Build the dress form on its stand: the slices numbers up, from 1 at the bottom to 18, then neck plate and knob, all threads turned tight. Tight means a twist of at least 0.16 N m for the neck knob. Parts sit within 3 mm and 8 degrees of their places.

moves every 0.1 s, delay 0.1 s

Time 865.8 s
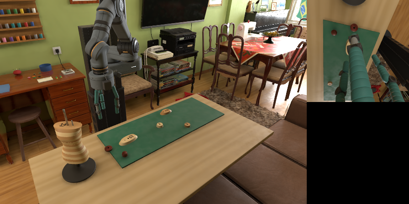C529 R448633448500600502401500485076e456520488

R532545522499476499500e517520495
R532545521499476500497e520523495
R531544521499476500500
R529542519499478500500
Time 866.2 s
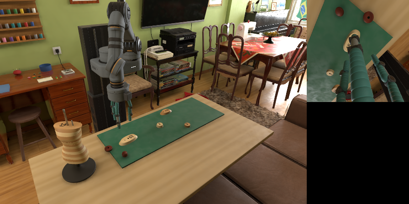C529 R462654458500600501414500450073e464529485

R521538514499484500500
R513532509499490500500
R507525504
R503518501500498499500
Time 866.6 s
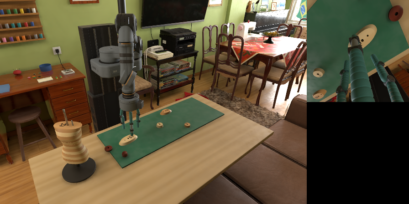C529 R469669464499600500426500432073e469540481

R501509500
R500503500
hold
hold
